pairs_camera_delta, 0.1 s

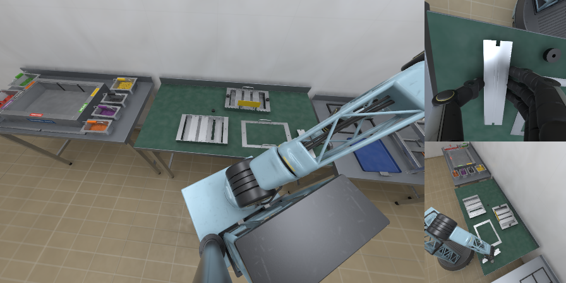R 626 26 925, 0 51 86, -100 1 -1, 45, tips 0 -34 175, 30 34 178, 0 34 177, -30 34 178. Base. Camera 836, 0 -51 -86

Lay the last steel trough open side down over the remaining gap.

position x=-1 y=-8 z=-13 grip=-15 thumb thumb_x=+0 thumb_y=+15 thumb_z=-4 index index_x=+0 index_y=-10 index_z=-2 middle middle_x=+0 middle_y=-10 middle_z=-2 ring ring_x=+0 ring_y=-10 ring_z=-2 | base forward=+0 left=+0 turn_left=+0.0
